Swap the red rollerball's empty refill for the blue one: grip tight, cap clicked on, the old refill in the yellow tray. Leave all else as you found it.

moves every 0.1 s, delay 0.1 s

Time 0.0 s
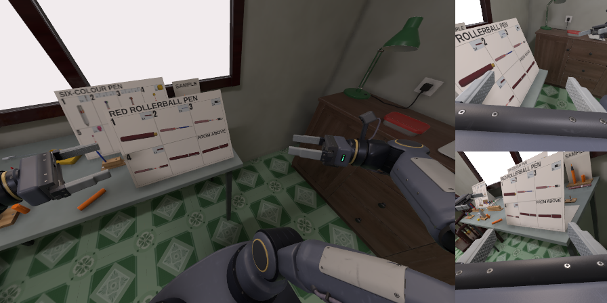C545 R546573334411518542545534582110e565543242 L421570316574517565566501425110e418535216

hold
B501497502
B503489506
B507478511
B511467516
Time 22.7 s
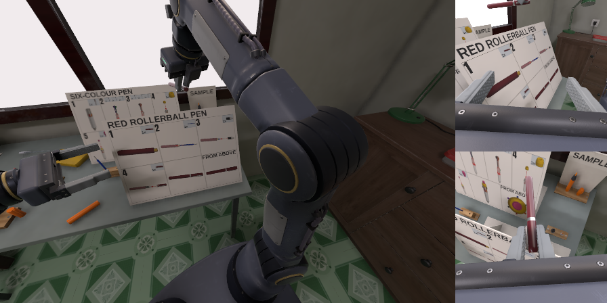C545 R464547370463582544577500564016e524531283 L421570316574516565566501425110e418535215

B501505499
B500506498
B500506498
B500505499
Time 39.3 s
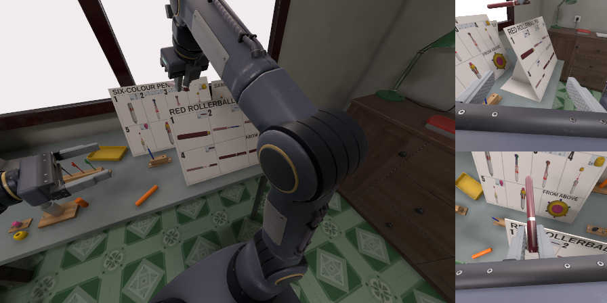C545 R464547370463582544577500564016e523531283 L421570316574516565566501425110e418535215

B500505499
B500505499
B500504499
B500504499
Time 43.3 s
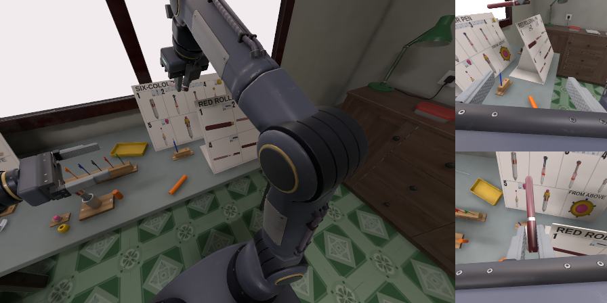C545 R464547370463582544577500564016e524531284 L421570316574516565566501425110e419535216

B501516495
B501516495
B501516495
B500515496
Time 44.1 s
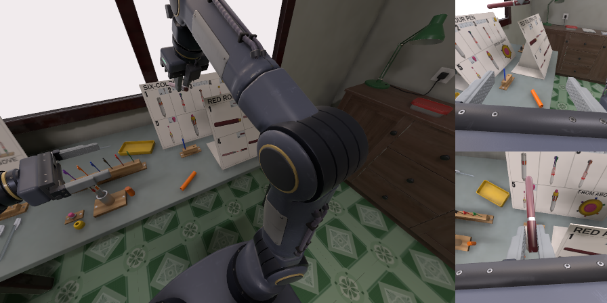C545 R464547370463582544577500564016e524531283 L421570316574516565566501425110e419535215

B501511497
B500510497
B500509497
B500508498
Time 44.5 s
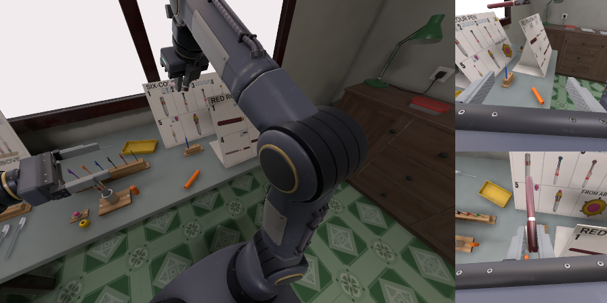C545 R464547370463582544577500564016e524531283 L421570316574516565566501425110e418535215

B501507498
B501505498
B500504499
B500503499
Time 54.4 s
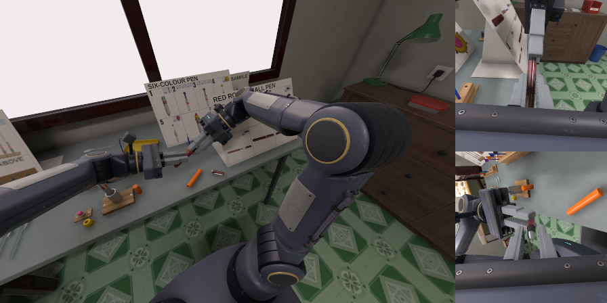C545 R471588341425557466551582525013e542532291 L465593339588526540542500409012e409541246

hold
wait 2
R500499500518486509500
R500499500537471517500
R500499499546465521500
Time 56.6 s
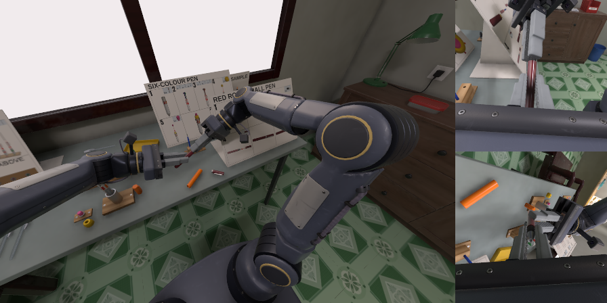C545 R471588342425557466480432429011e549534294 L465593339588526540541500409012e409541246

R501500498545465521500
R501500498545466521500
R501500499541469519514
R501500499527479512508
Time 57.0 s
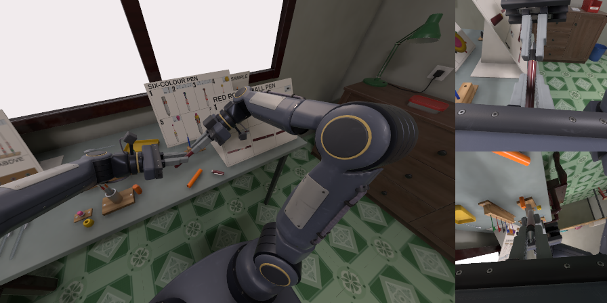C545 R471588341425556466537493407011e549534294 L465593339588527540542500409012e409541246

R501500499510492505500
R501500499502499501500
hold
hold
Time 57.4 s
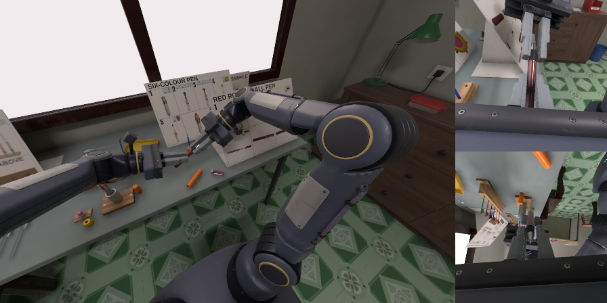C545 R471588341425557466553520417019e549534294 L465593339587527541542500409012e409541246

R500499499496502498500 L501499499
R500499499481514491500
R500499499465527484500
R501499498456533480500
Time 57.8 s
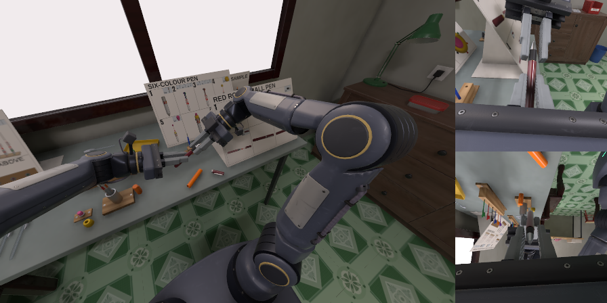C545 R471588341425557465546507412019e549534294 L465593339587526541542500409012e409541246

R501500499455534480500
R500500499455534479500
R500499499454535479500e495498499
R500499499456534480500
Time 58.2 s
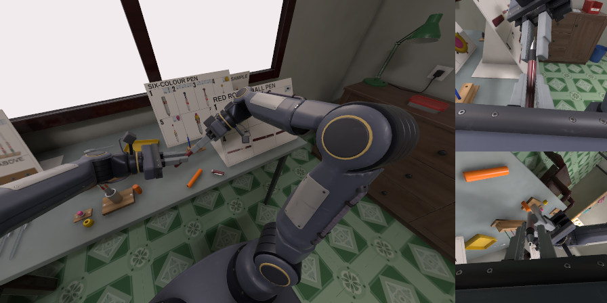C545 R471588341425557465492441420019e549534294 L465593339587526541542500409012e409541246

R500499499454534479500
R500500499455534479500
R500500499455534479500
R501499499455534479500
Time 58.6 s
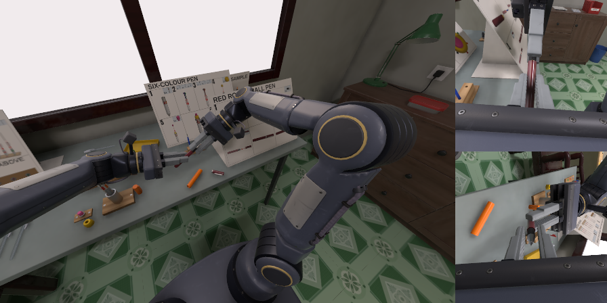C545 R471588341425557466444418487019e547533293 L465593339587526541542500409012e409541246

R500499499455534480500
R500499499454535480500
R500499499455534480500e494499498
R500499499455534479500
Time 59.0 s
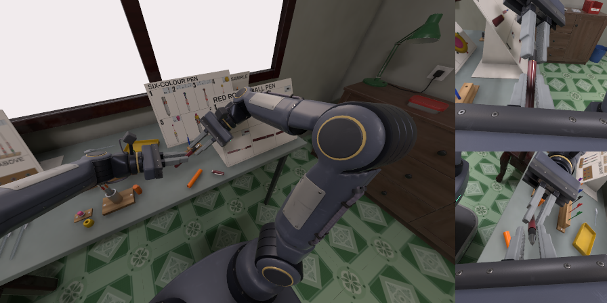C545 R471588341425556466438456565019e547533293 L465593339587526541542500409012e409541246

R500499499455534479500
R501500499455535479500
R500500499455534479500
R500499499455534479500
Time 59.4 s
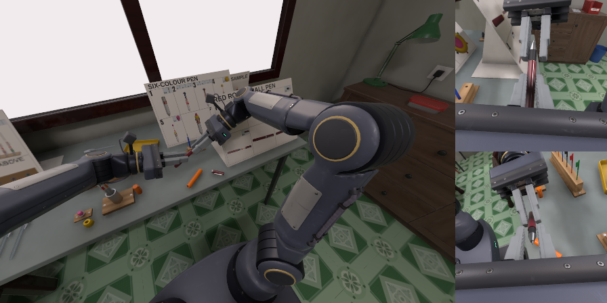C545 R471588341425557466478528594019e545533292 L465593339587526541542500409012e409541246

R500499499455534480500e492498498
R501499499455534480500
R500500499458531481481
R500500499474520488500
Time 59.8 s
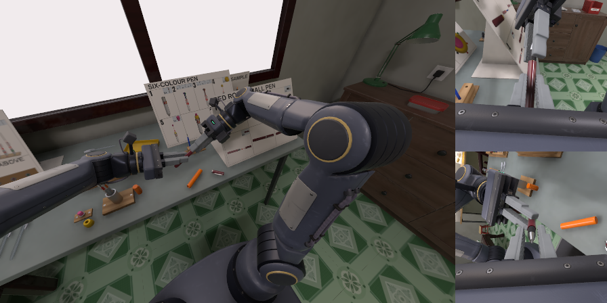C545 R471588341425556465535578551019e542532292 L465593339587526541542500409012e409541246

hold
R501499499499501499500
hold
R500499499
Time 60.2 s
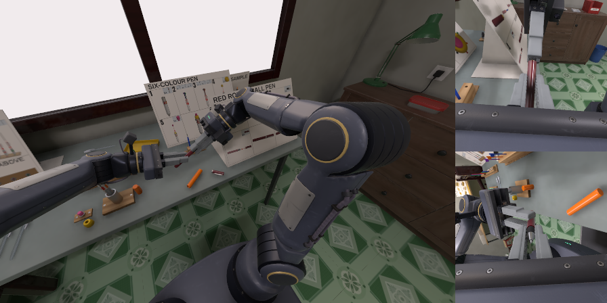C545 R471588341425557465551582524011e541532291 L465593339587526541542500409012e409541246

hold
hold
R500499499519486509500
R500499499537472517500
R501499499544467520500
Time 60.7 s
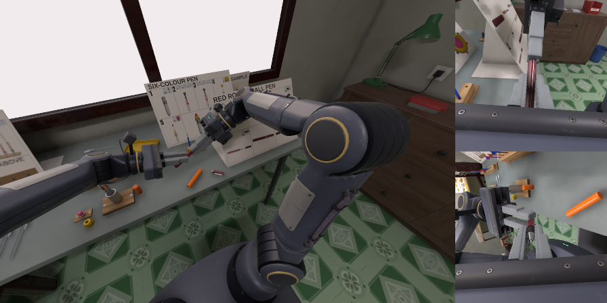C545 R471588341425557466544581538011e542532292 L465593339588526541542500409012e409541246

R501499499545466521500
R500499499546465522500
R500499499545465521500
R500498499546465521500e500501500
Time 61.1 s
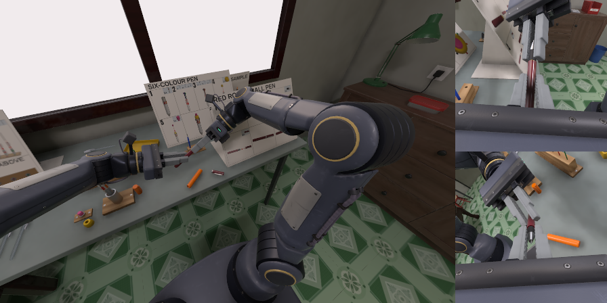C545 R471588341425557466491542590011e545533293 L465593339588526541542500409012e409541246

R500498498545466522500
R500498498544466521500
R500498498544466521500
R500499498546465522500
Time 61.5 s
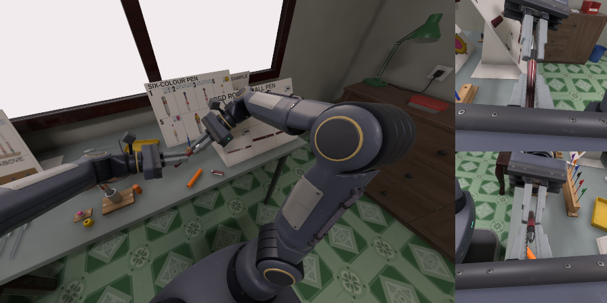C545 R471588342425557466443471577011e546533293 L465593339588526540541500409012e409541246

R500499498545466521500
R501499498544466521500
R501499498545465521500
R501499498545465521500
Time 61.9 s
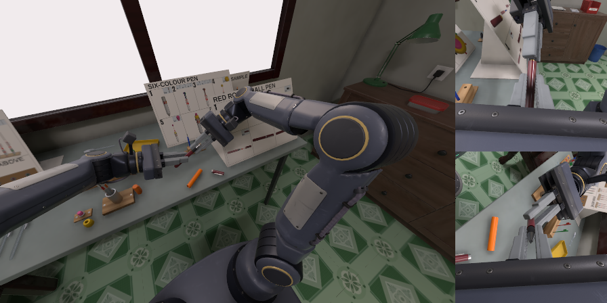C545 R471588342425557466438421505011e547533293 L465593339588526540541500409012e409541246

R501499498545465520500
R501499498544466520500
R501499498544466521500
R501499498545466521500
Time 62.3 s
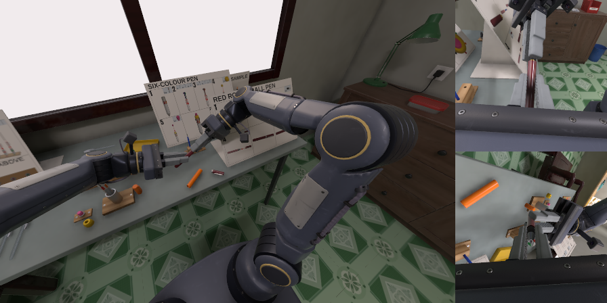C545 R471588342425557466481432429011e548534294 L465593339588526540541500409012e409541246

R501499498545465521500
R501500498544466521500e498499500
R501500499542468519514
R501500498527479512508
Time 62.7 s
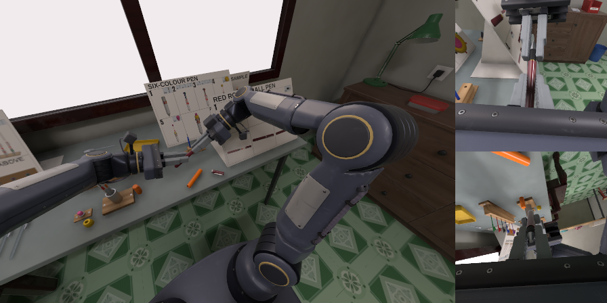C545 R471588341425556466537493407011e549534294 L465593339588527540542500409012e409541246

R501500499509493505500
hold
R501499499497503499500
R500499499481514491500
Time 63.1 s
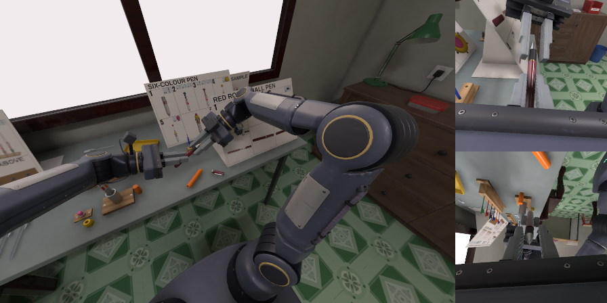C545 R471588341425556465553520417019e549534294 L465593339587526541542500409012e409541246

R500499499465526483500
R500500499456533480500
R500500499455534480500
R500499499455534479500
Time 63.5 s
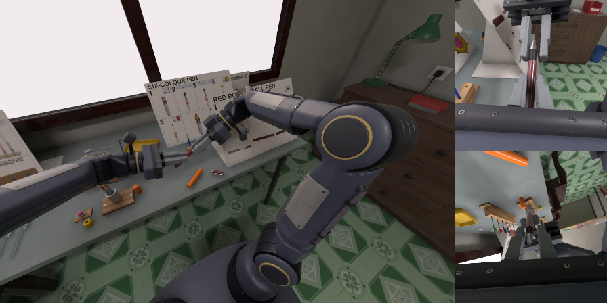C545 R471588341425557465522472407019e549534294 L465593339587526541542500409012e409541246

R500499499455534479500
R500499499455534479500
R501500499454535479500
R500500499454535479500e494499498
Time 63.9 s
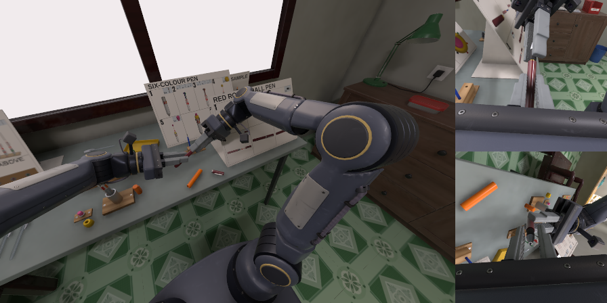C545 R471588341425557466465422447019e548534294 L465593339587526541542500409012e409541246

R500499499455534480500
R500499499455534480500
R501499499455534479500
R500499498454534479500
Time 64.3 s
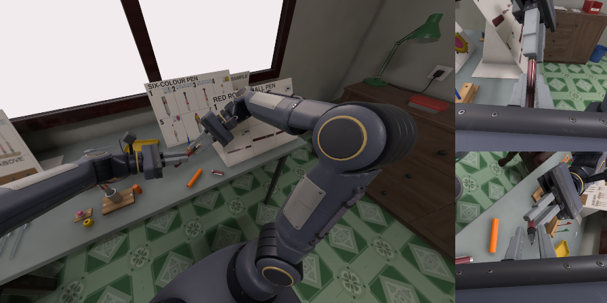C545 R471588342425556466434430529019e547533293 L465593339587526541542500409012e409541246

R500499499455534479500
R500500499455535479500
R500499499455535480500e494498498
R501499499454535480500
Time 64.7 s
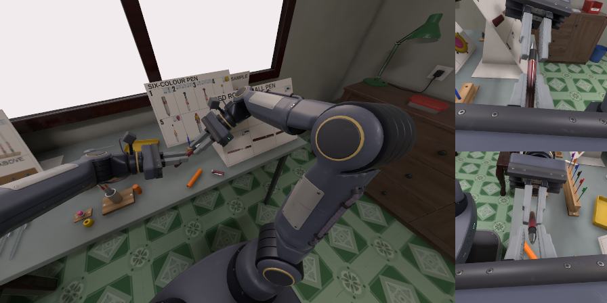C545 R471588341425557466453491588019e546533293 L465593339587526541542500409012e409541246

R500499499454534479500
R500500499455534479500
R500500499455534479500
R501499499456534480500
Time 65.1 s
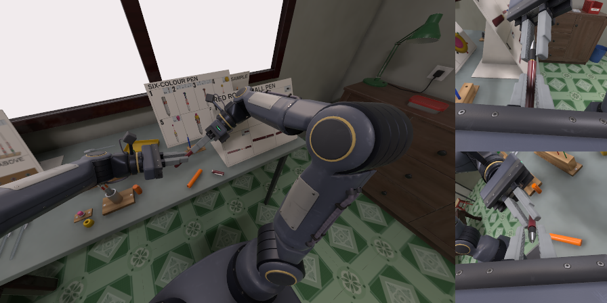C545 R471588341425557465508559580019e544532292 L465593339587526541542500409012e409541246

R500499499457532481481
R500499499474520488500
R500500499491507495500
hold
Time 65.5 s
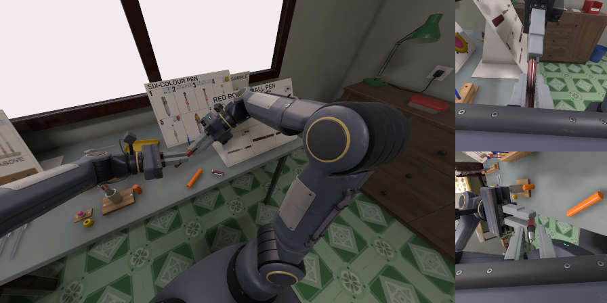C545 R471588341425556465550583526019e542532291 L465593339587526541542500409012e409541246

hold
hold
R500499499
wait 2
R500499499519486509500
R500499499537472517500
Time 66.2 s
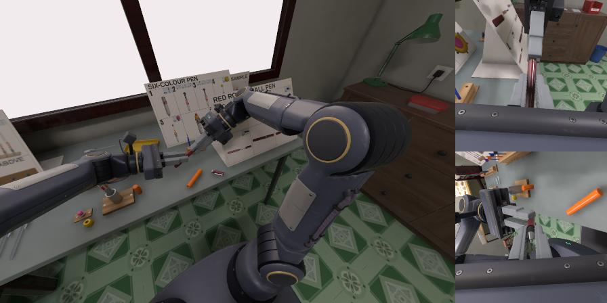C545 R471588341425557465551582525011e542532291 L465593339587526541542500409012e409541246

R501499499544466521500e502501501
R500499499546465522500
R500499499545466521500
R500498499545466521500
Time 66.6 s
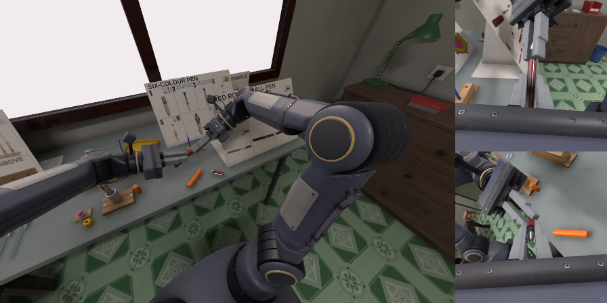C545 R471588341425557465505557582011e544532292 L465593339588526541542500409012e409541246

R500499498545466521500
R500499498545466521500
R500498498544466521500
R500498498545465521500
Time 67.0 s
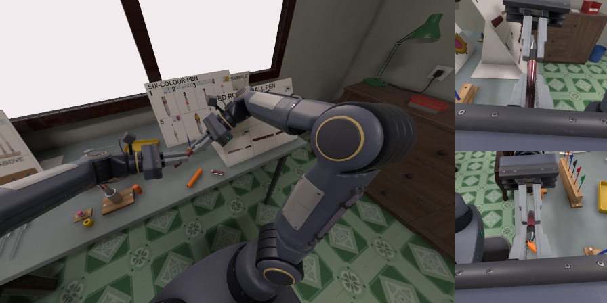C545 R471588342425557466451488587011e546533293 L465593339588526540542500409012e409541246

R500499498545465521500
R500499498545465522500
R500499498544466521500e499499500
R500499497546465521500
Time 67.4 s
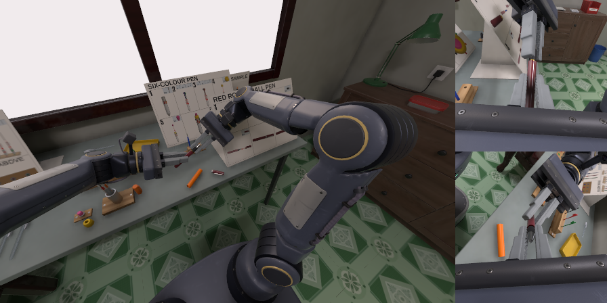C545 R471588342425557466434429526011e547533293 L465593339588526540541500409012e409541246

R500499497546465521500
R501499498545465521500
R501499498545465521500
R501499498545465521500
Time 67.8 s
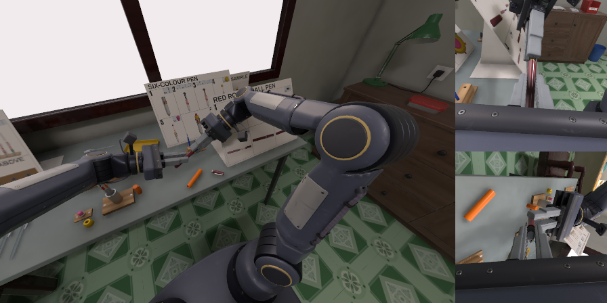C545 R471588342425557466467423445011e548533294 L465593339588526540541500409012e409541246

R501500498546465521500
R501500498545465521500
R501500498545465521500
R501500499542468519514
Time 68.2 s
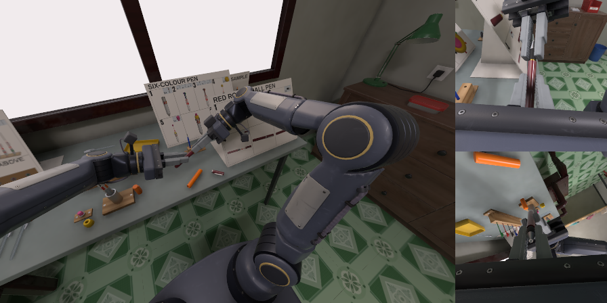C545 R471588342425557466525476406011e549534294 L465593339588527540541500409012e409541246

R501500499527480512508
R501500499509493504500
hold
hold
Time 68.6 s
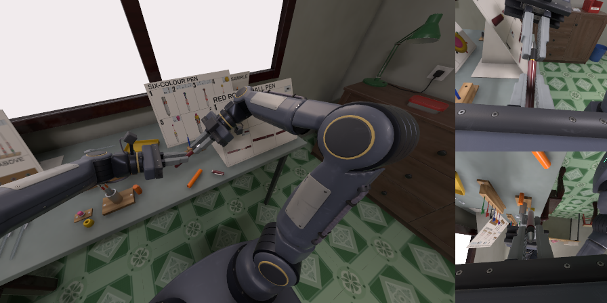C545 R471588341425557466553519417020e549534294 L465593339587526541542500409012e409541246

R500499499
R500499499497502499500
R500499499482514492500
R500500499465527484500
